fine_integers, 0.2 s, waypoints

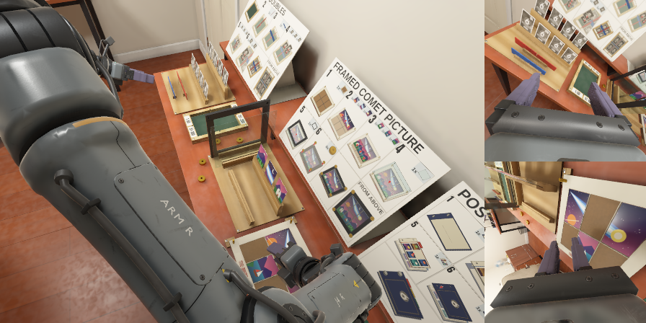R 275 -423 81, 14 69 -71, 5 -72 -69, 26. L 394 327 172, 80 -26 -53, -8 -94 34, 94. Base. Camera 19 -565 807, 43 45 -78, 71 -70 -1
27540,-42288,8138,-23659,116,-1870,2600,39409,32691,17194,24815,1205,12797,9400,0,0,0

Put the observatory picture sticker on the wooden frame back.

30347,-41083,9513,-22954,-1895,-3955,2600,39432,32690,17189,24817,1209,12798,9400,-5,3,-3
